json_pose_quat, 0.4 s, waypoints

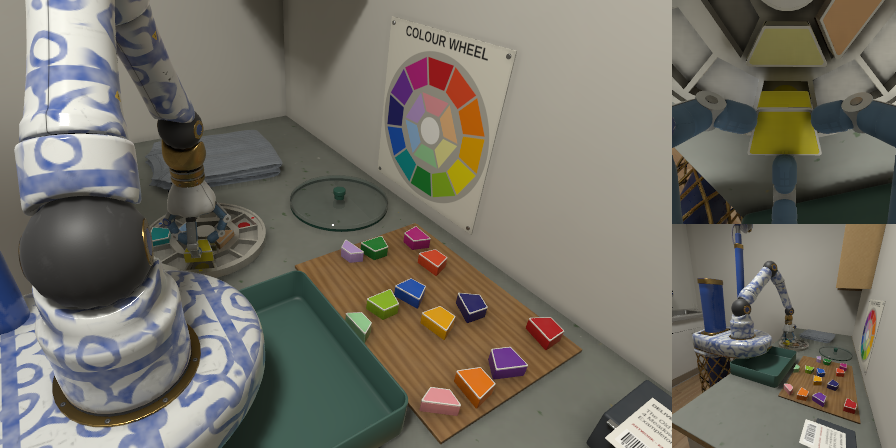R 234 341 58, -2 -2 -100, 61 -79 0, 39, tips 0 -28 133, 24 14 133, -22 13 133. Base. Camera 71 -413 614, 45 69 -56, 85 -53 3
{"arm": {"position": [0.234, 0.341, 0.058], "rotation": [0.004, 0.946, 0.324, -0.013], "gripper": 0.039, "thumb": [0.000, -0.028, 0.133], "index": [0.024, 0.014, 0.133], "middle": [-0.022, 0.013, 0.133]}, "base": [0.000, 0.000, 0.000]}

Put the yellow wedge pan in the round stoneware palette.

{"arm": {"position": [0.234, 0.341, 0.045], "rotation": [0.006, 0.947, 0.321, -0.013], "gripper": 0.025, "thumb": [0.000, -0.022, 0.130], "index": [0.017, 0.007, 0.129], "middle": [-0.017, 0.010, 0.129]}}
